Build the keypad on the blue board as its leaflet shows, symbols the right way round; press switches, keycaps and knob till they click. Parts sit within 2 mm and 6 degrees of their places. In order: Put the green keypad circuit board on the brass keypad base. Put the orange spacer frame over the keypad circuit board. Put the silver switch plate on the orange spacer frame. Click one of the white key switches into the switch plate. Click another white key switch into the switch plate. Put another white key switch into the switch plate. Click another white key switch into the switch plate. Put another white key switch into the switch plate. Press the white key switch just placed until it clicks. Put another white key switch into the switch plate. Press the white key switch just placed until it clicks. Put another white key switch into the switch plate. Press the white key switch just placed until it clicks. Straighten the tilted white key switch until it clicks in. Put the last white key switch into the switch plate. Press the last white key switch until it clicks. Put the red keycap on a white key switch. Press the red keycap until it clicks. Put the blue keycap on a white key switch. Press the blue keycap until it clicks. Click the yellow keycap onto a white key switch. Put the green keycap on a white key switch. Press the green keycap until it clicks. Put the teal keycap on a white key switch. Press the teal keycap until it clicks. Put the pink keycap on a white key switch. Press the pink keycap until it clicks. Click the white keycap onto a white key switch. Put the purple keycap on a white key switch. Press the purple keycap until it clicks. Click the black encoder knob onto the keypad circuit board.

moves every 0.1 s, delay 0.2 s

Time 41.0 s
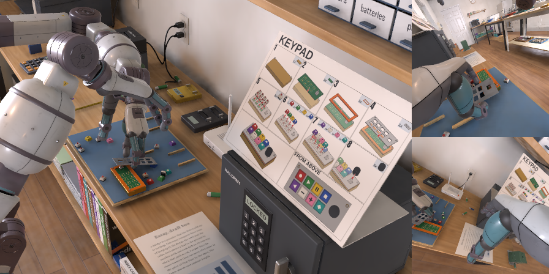C535 R456672501500600500592500540119t521486652i530630654m506630655e375692428 L443742562486595472459520589040t521484646i522400647m508445593e388693702

hold
hold
L499501500t500499499i500501499
L499502500t502496493i502504493
Lt502495492i502505492
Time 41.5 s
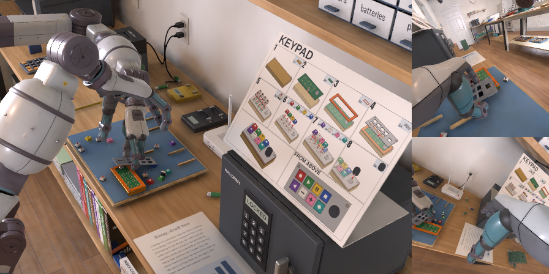C535 R456672501500600500592500540119t521486652i530630654m506630655e375692428 L442743562486595472459520589040t522483645i522401647m508445593e388693701

L500501499t502496492i502504492
L500501499t501496494i501504494
Lt500498501i500502501m500500499
Lt500496503i500505503m500500496
Lt499494503i500508502
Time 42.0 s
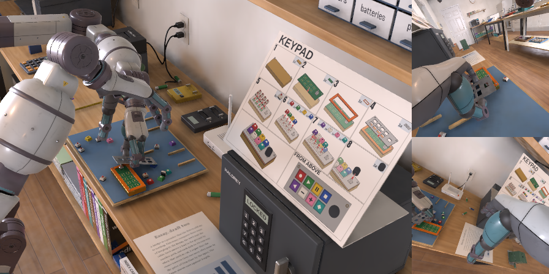C535 R456672501500600500592500540119t521486652i530630654m506630655e375692428 L442744562486595472459520589032t524478636i524405637m508445593e388694701

Lt500493500m500500496
Lt500492498i501507497m500500496
Lm500500496
Lm500500496
L500499500t501493498m500500496
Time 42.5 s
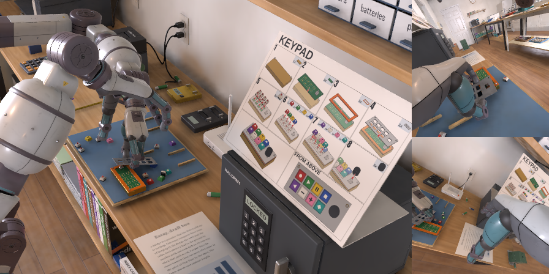C535 R456672501500600500592500540119t521486652i530630654m506630655e375692428 L442744562486595472459520589031t523478639i524407640m509445587e388694701

hold
L500498501m500500496
hold
L501498500
L501498500m500499498
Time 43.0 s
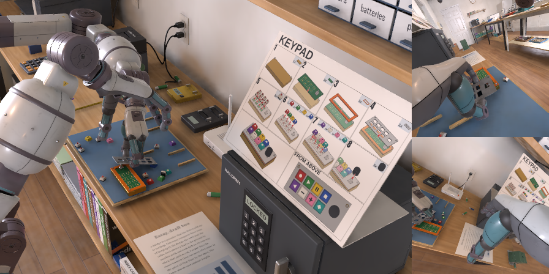C535 R456672501500600500592500540119t521486652i530630654m506630655e375692428 L442743562486595472459520589031t523478638i524406639m509445581e388694701

L500498501
L500498501
L500497501
L501497501
hold
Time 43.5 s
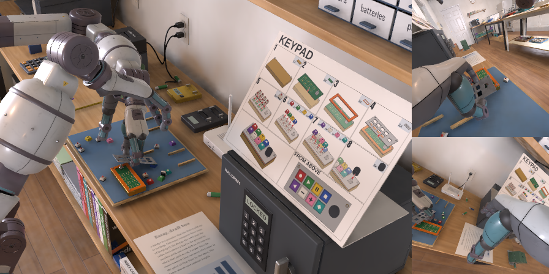C535 R456672501500600500592500540119t521486652i530630654m506630655e375692428 L442742562486595472459520589032t523478638i524406639m509444578e388693702

hold
hold
L499501499
L499502499
L499503499
L500504499
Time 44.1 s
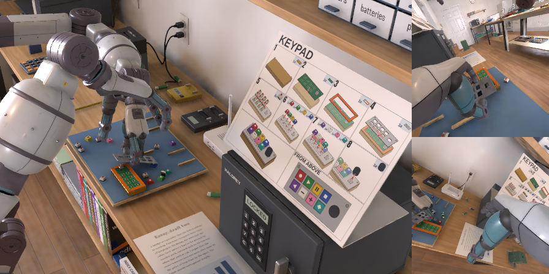C535 R456672501500600500592500540119t521486652i530630654m506630655e375692428 L442742562486595472459520589032t523478638i524406639m509444578e388693702

L500504499
L499503499
hold
L500500500
hold
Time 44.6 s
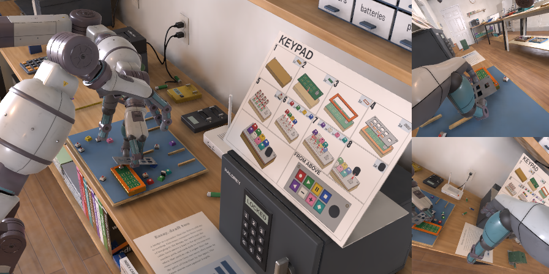C535 R456672501500600500592500540119t521486652i530630654m506630655e375692428 L442744562486595472459520589032t523478638i524406639m509444578e388694701

hold
Lt500495499i501505499
Lt500498500i500502500
L500499500t500500501i500500501
Lt500501502i500499502
Lt498501502i499499502
Lt499501503i499499503
Lt499503506i499498506
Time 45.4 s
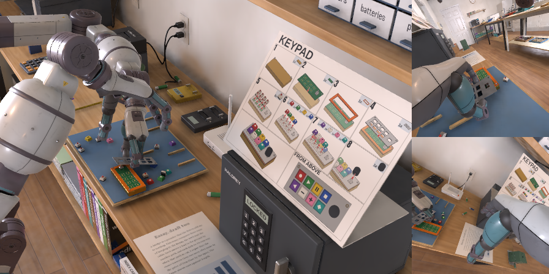C535 R456672501500600500592500540119t521486652i530630654m506630655e375692428 L442744562486595472459520589034t523479639i523405640m509444578e388694701

Lt500502505i499498505
Li499498503m500501505
Lm500501507
Lt500501500m500501507
L500500500i500499500
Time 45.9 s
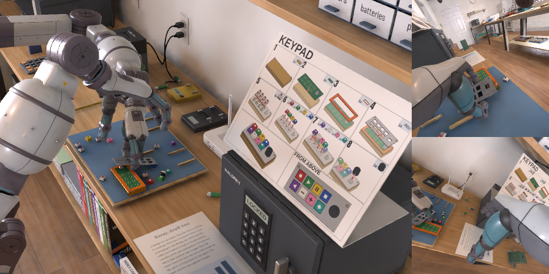C535 R456672501500600500592500540119t521486652i530630654m506630655e375692428 L442743562486595472459520589038t522482646i522402647m509445579e388694701

L500499501
L501497501i500498500
L502496502i500499500m500500503
L503495502m500500505
L505495503m500500505e500494502
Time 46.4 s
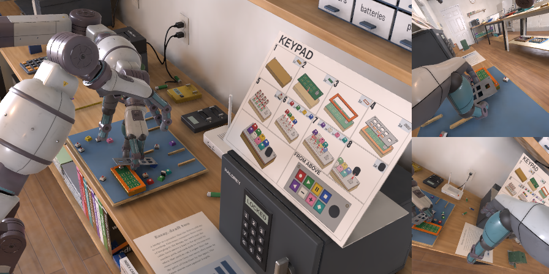C535 R456672501500600500592500540119t521486652i530630654m506630655e375692428 L442743562486595472459520589039t522483646i522401647m509446586e388694701

L506496503e500496501
L505497503m500500502
L503499502
hold
hold
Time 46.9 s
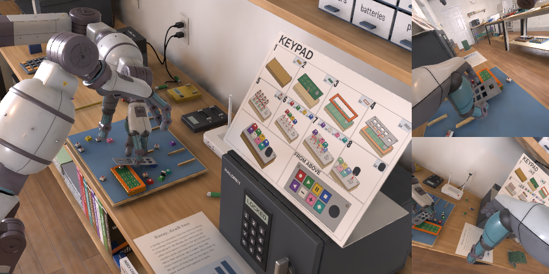C535 R456672501500600500592500540119t521486652i530630654m506630655e375692428 L445741563486595472459520589040t522483646i522400647m509446592e388692702

hold
L501501500499500500500
L502502501
L502505501499500500500
L502506500
L501506499
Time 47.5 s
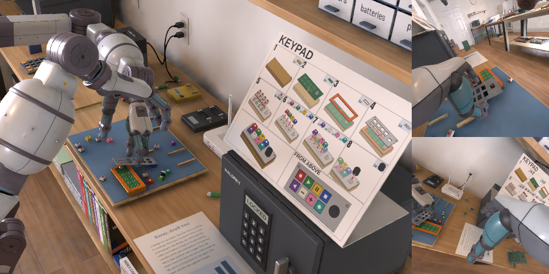C535 R456672501500600500592500540119t521486652i530630654m506630655e375692428 L445741564486595471459521589040t522483646i522400647m509446593e388694702

L500504498
L500504499
hold
L500501500
Lt500501500
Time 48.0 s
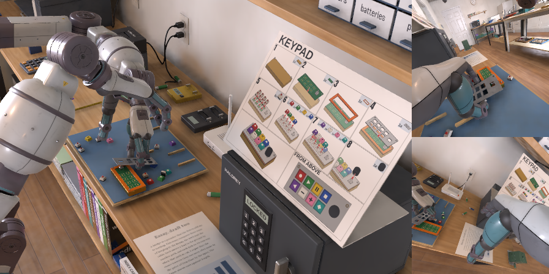C535 R456672501500600500592500540119t521486652i530630654m506630655e375692428 L446744563486595471459522589040t522483646i522400647m509446593e388696701

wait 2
Lt501497494i501504494
L500501499t501495492i501505492
L500502499t501495492i501504492
Lt501496492i501504493
Lt501496495i500500499
Lt500500501i500500501
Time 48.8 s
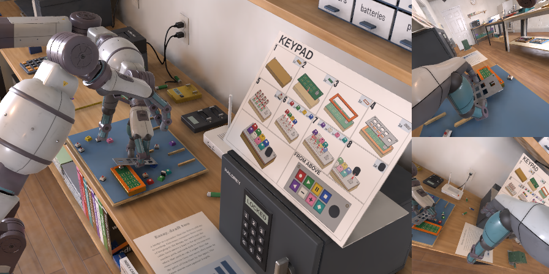C535 R456672501500600500592500540119t521486652i530630654m506630655e375692428 L446744563486595471459522589033t523479638i523405639m509446593e388696701

Lt500498503i500504500m500500499
Lt500497502i501507498m500500496
Lt500497500i501504498
Lm500500496
Lt500496499m500500496
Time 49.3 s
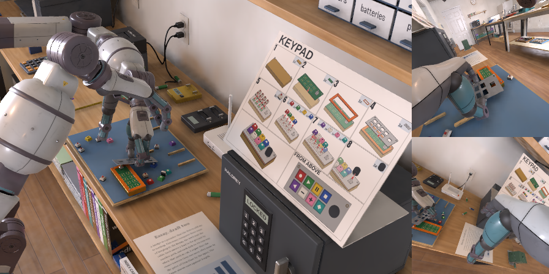C535 R456672501500600500592500540119t521486652i530630654m506630655e375692428 L446744563486595471459522589029t524477637i524408637m509446591e388696701

Lt500495498i500503499m500500496
Li500504499m500500496
L500500500
L500499500t501494498i501505498m500499497
hold
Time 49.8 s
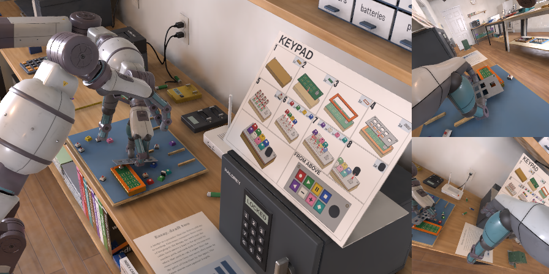C535 R456672501500600500592500540119t521486652i530630654m506630655e375692428 L446744563486595471459521589029t523476636i524408636m509446585e388696701

L500498501t501493498i501506498m500499497
L500498501
L500498501t501492496i501506498m500500497
L500498501
L501497501
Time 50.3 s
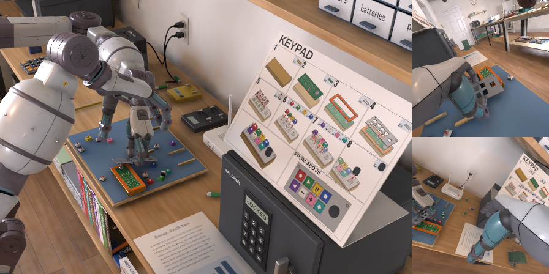C535 R456672501500600500592500540119t521486652i530630654m506630655e375692428 L446744563486595471459522589030t524477636i525408635m509444580e387696701

L501497501
hold
L500499500
hold
hold
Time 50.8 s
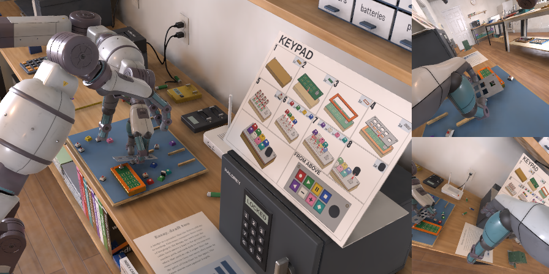C535 R456672501500600500592500540119t521486652i530630654m506630655e375692428 L446743564486595471459522589030t525476635i525408635m509445579e387696701

L500500500501500501500
L500501499503500502500
L501502498504501503500e508491491
L501503498505502504500
L500504499506502505500
L500504499505502505500
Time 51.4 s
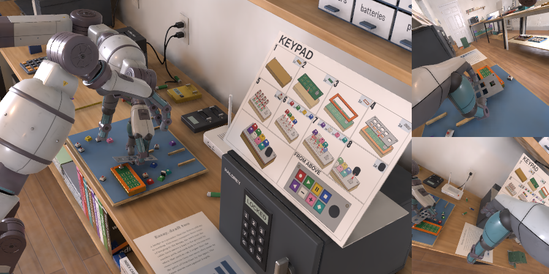C535 R456672501500600500592500540119t521486652i530630654m506630655e375692428 L446743563482595475459516590030t525476635i525408635m509445578e389693700

L500502498504501503500
L501501499503501502500
hold
hold
hold
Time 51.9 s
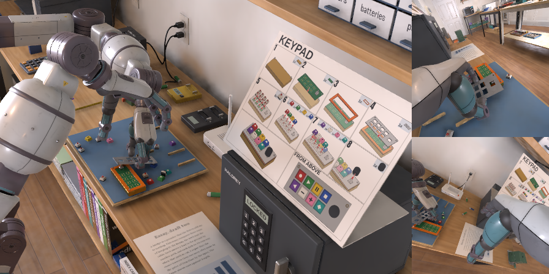C535 R456672501500600500592500540119t521486652i530630654m506630655e375692428 L446745563476595483461507592030t525476635i525408635m509445578e393691694

Lt500494498i501505500
Lt500498499i500502500
Lt500500501i499500500
Lt500501502i500499500
Lt499501502i500499501
Lt498501502i499499502
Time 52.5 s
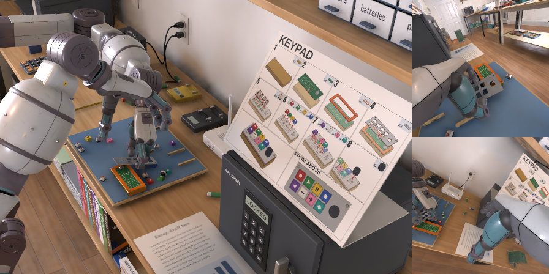C535 R456672501500600500592500540119t521486652i530630654m506630655e375692428 L446745563476595483461507592031t524477635i524407636m509445578e393691694

Lt498503506i498496507m500500502
Lt496506510i498495510m500501507
Lt497503506m500500507
Lt498501502i499498504m500500507
Lm500500507
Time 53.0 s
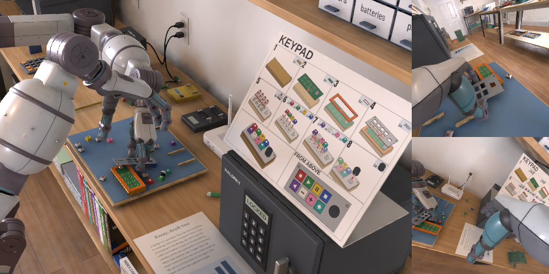C535 R456672501500600500592500540119t521486652i530630654m506630655e375692428 L446745563476595483461507592039t521482644i522401645m509445583e393691694

Lt501500500m500501506
Lt502502501m500500504
Lm500500502
L500499500
L499499501497499497500m500500501
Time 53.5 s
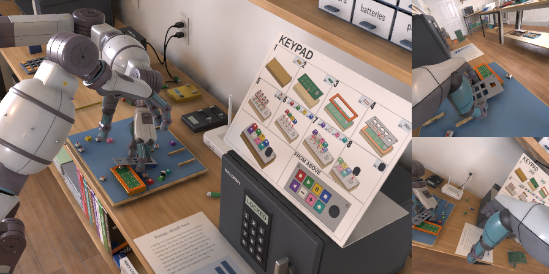C535 R456672501500600500592500540119t521486652i530630654m506630655e375692428 L446745563476595483461507592039t522483645i522400647m509446592e393691694

L499499501493497494500
L498500502492497493500e488510516
L499500502492498494500
L499500500495499496500
hold
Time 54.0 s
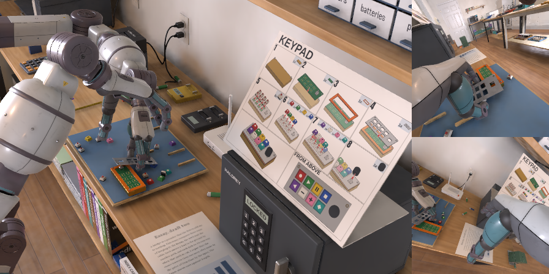C535 R456671501500600500592500540119t521486652i530630654m506630655e375692428 L446744563485595472459520589040t522484646i522400647m509446593e388695700

Lt499500500
Lt499500500
hold
L500501500499500500500t500498496i501502496
L500502500498499500500t500497500i500504500m500500499
L500502501498499499500t501492499i501508499m500500496
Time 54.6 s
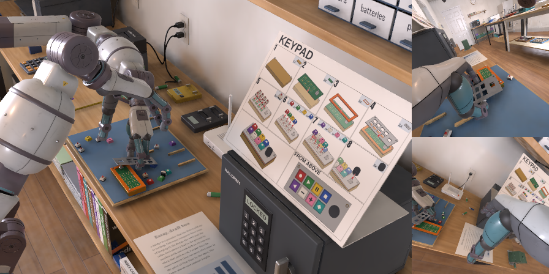C535 R456672501500600500592500540119t521486652i530630654m506630655e375692428 L446744563486595471459521589040t522484646i522400647m509446593e388695701

Lt500500499i500500499m500500501
L500501500t500501498m500500501
Lt500502500i500497500
Lt500501499i500499499
hold
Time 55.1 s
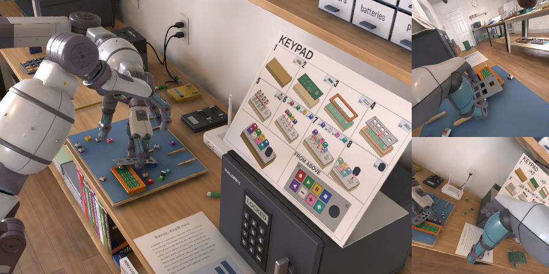C535 R456672501500600500592500540119t521486652i530630654m506630655e375692428 L446745563487594469459524588036t522481643i523403644m509446593e387697702

hold
L500501500t501498496i501502496
L500501499t502495492i502505492
Lt502495492
Lt500499500i500500501
Lt499499504i499501503m500500499
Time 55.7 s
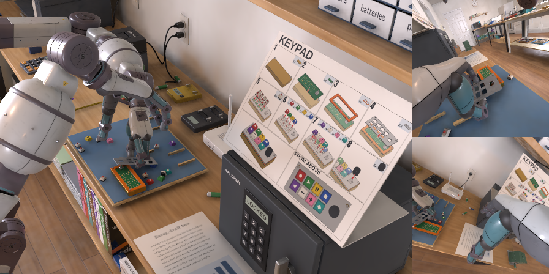C535 R456672501500600500592500540119t521486652i530630654m506630655e375692428 L446745563487594469459524588033t523479638i524405639m509446592e387697702

Lt499497502i500505499m500501496
Lt501496498i501505497
Lt501497497m500500496
Lm500500497
Lt500496496i501504497m500500497
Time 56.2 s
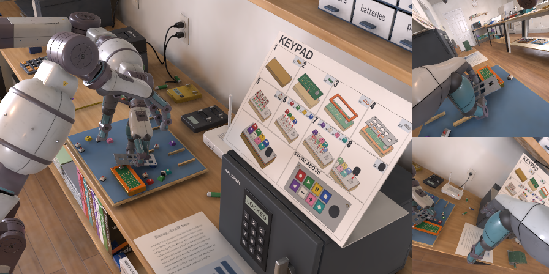C535 R456672501500600500592500540119t521486652i530630654m506630655e375692428 L446745563487594469459524588026t523475637i524410637m509446589e387697702

Lt500501498i501505499m500500506
L500499501t500500498i501506499
L500498501t500497500i500504501
L501497501i500505500
L501496501t500495500i500505500
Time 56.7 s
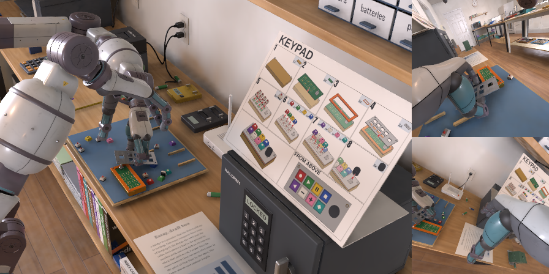C535 R456672501500600500592500540119t521486652i530630654m506630655e375692428 L446745563487594469459524588022t524473633i526415635m509446592e387697702

L501495501t500496500i501505500
L500497501t500496500i501505500
Lt500497500i501505500
Lt500496500i500505500
Lt500496500i500505500
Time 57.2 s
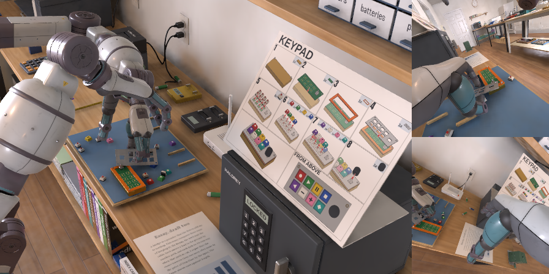C535 R456672501500600500592500540119t521486652i530630654m506630655e375692428 L446743564488594469459524588012t524466634i527423635m509446593e387696702

Lt500496500i501505500
Lt500496499i501505500
Lt500499499i500501499
L500500500t500497498i500503498m500500497
L500500499500501500500t501495497i501505497m500501496
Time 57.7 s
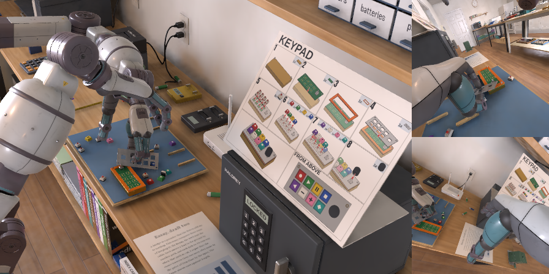C535 R456672501500600500592500540119t521486652i530630654m506630655e375692428 L446743564488594469459524588004t524462634i527429636m509446593e387696702

L500498498501503499500t501494497
L500497498501504498500t501493498i501506498m500500496
L500497497501505498500t500495499i500504499m500500496
L500497496501505498500t499499501i500502501m500500496
L500496496501505498500m500500496
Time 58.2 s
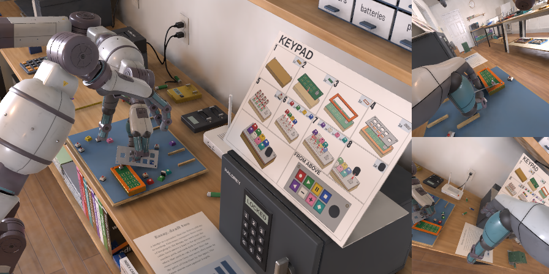C535 R456672501500600500592500540119t521486652i530630654m506630655e375692428 L446742563488595470463524590000t525457631i528433633m509446588e388697701

L501496497501505498500i500501500m500500496
L501496497500505498500t500498499i500501499m500500496
L500497497500505498500t500500499i500500499m500499497
L500497498501504499500t500498500i500502500
L501498498
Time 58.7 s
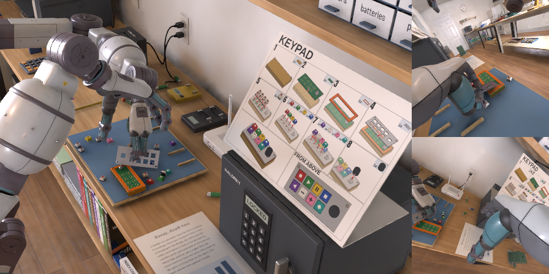C535 R456672501500600500592500540119t521486652i530630654m506630655e375692428 L446740561489595472472524593000t524457632i528435634m509446582e389697698

L500499499500501500500t500498502i500500502m500500512
Lt500496501
Lt500495501
Lt500495500
L500503499t500499499i500502499
